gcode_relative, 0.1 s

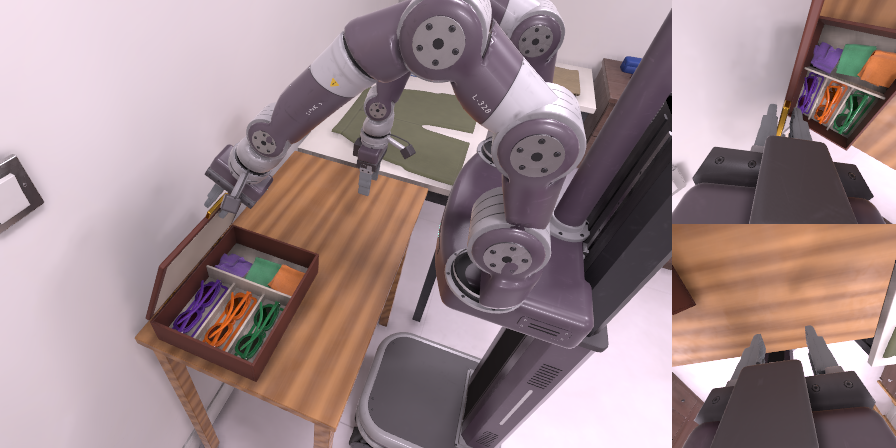R 355 -141 154, 1 0 -100, 0 -100 0, 59. L 543 216 297, 55 3 -84, -84 -5 -55, 21. Base. Camera 160 667 813, 23 -67 -70, -93 -37 5

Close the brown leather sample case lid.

T2 G91 G1 X-8.6 Y-0.1 Z-4.7 A0.0 B0.2 C0.3 S21.1
